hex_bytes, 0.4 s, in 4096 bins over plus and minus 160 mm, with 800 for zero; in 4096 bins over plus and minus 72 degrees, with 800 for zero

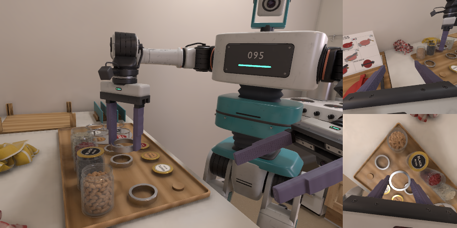R -116 229 569, 0 100 0, -90 0 44, 72. L 155 171 328, -92 34 -20, -21 0 98, 104. Base. Camera 348, 1 24 97, 100 -6 0

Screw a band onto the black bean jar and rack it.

A6C9B469C7F8801878915800800800800800800300800800800
